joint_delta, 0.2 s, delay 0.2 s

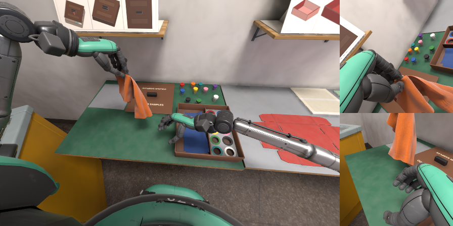R joints 53 49 -75 122 76 -31 27, 332 63 149, -36 55 -75, 72 68 15, 52, tips 15 13 124, 21 80 125, 4 80 125, -12 81 122, -28 83 109. L joints 27 54 5 129 77 -83 3, 441 224 342, 18 -16 -97, -78 57 -24, 0, tips 18 -45 122, 22 -57 127, 4 -50 123, -13 -47 121, -27 -49 110. Torso joints 272. Base. Head 8 46. Camera 120 11 560, 62 10 -78, 14 -99 -1

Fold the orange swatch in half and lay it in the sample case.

R442492547431728560355501t500499500i500501500m500500500r500501500l500500500 L548485491431620471357500t499487494i497518493m500501499r500500500l500500500 B500500500 E500500
